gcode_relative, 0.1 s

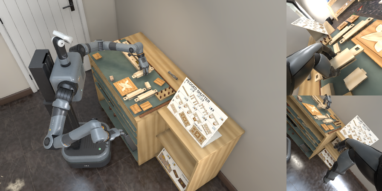R 373 -450 1004, 1 -1 -100, 70 72 0, 96, tips 17 -13 122, 29 106 123, 6 107 125, -18 107 121. L 583 250 912, 1 0 -100, -50 87 0, 37, tips 17 -20 123, 26 -73 125, 6 -74 125, -13 -42 57. Base. Camera 534 -1190 2294, 2 65 -76, 100 -4 0

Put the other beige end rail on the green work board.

T2 G91 G1 X-20.3 Y7.0 Z-0.2 A0.0 B0.0 C0.0 S21.8
